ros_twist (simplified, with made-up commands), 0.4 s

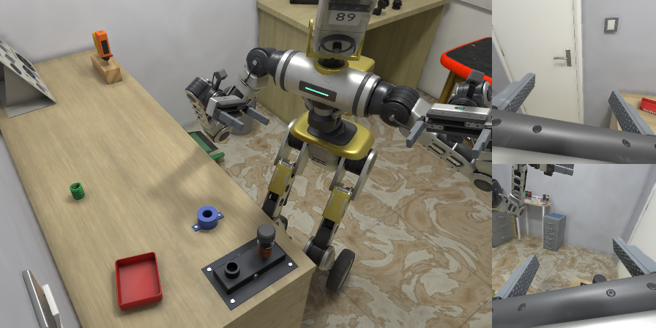R 325 -83 332, 12 99 -7, 92 -8 37, 110. L 338 368 474, 100 -6 -7, -8 -96 -28, 110. Base. Camera 1057 387 961, -62 -41 -67, -56 83 1

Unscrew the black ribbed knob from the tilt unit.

right_twist: {linear: {x: 0.016, y: 0.014, z: -0.014}, angular: {x: -0.13, y: 0.17, z: -0.16}}
right_gripper: {position: 0.110}
left_twist: {linear: {x: 0.032, y: 0.034, z: -0.031}, angular: {x: -0.01, y: 0.07, z: -0.06}}
left_gripper: {position: 0.110}
cmd_vel: {linear: {x: 0.000, y: 0.000}, angular: {z: 0.000}}
